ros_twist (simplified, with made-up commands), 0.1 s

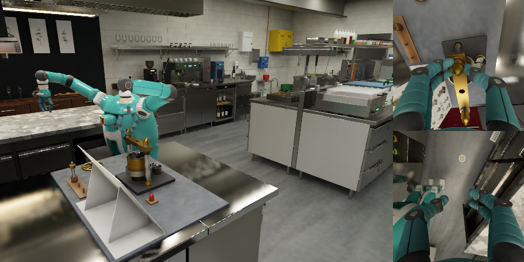R 364 -381 257, -1 -1 -100, 16 -99 1, 37, tips 0 -28 145, 12 26 147, -12 27 147. L 386 490 264, 0 0 -100, -91 42 -1, 16, tips 0 17 145, 12 -16 146, -12 -16 147. Base. Camera 1219 1501 658, -78 -55 -30, -58 82 0

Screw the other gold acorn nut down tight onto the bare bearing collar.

right_twist: {linear: {x: 0.000, y: 0.000, z: 0.000}, angular: {x: 0.00, y: 0.00, z: 0.00}}
right_gripper: {position: 0.038}
right_thumb: {thumb_x: 0.000, thumb_y: 0.000, thumb_z: 0.000}
right_index: {index_x: 0.000, index_y: 0.000, index_z: 0.000}
right_middle: {middle_x: 0.000, middle_y: 0.000, middle_z: 0.000}
left_twist: {linear: {x: 0.000, y: 0.000, z: 0.000}, angular: {x: 0.00, y: 0.00, z: -0.92}}
left_gripper: {position: 0.002}
left_thumb: {thumb_x: 0.000, thumb_y: 0.035, thumb_z: 0.023}
left_index: {index_x: 0.000, index_y: -0.036, index_z: 0.016}
left_middle: {middle_x: 0.000, middle_y: -0.025, middle_z: 0.014}
cmd_vel: {linear: {x: 0.000, y: 0.000}, angular: {z: 0.00}}
